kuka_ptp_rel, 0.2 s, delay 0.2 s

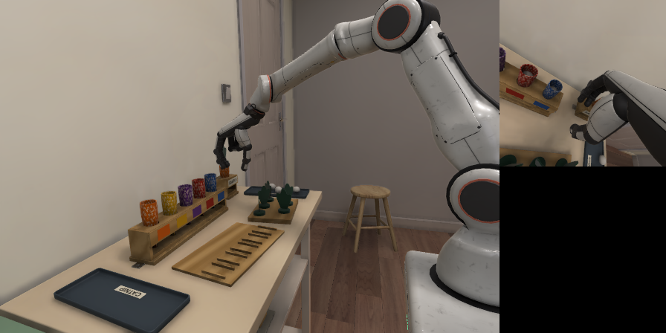R joints 25 22 86 8 39 -45, 727 -252 918, 5 -8 -100, 100 -7 6, 60, tips 22 26 176, 34 107 178, 9 107 178, -14 57 94, -30 56 84. Torso joints 356. Base. Camera 227 621 1103, 44 -88 -19, -90 -44 -4

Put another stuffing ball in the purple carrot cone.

PTP_REL {A1 3.78, A2 2.26, A3 -1.08, A4 4.81, A5 -0.17, A6 -9.09}
GRIP(59.4)
